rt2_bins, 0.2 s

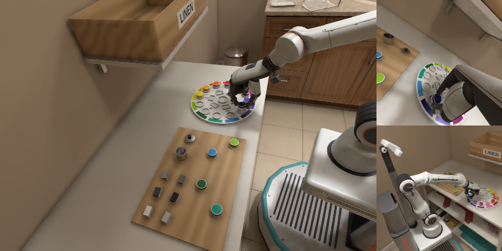R 493 24 856, 0 1 -100, 100 4 0, 14, tips 21 42 176, 22 90 177, 9 64 88, -14 61 80, -31 60 72. Camera 282 663 1438, 43 -54 -72, -85 -52 -11

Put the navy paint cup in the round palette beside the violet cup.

0 128 128 121 128 128 128 255 128 128 128 128 128 128 128 128 128 128 128 128 128 128 128
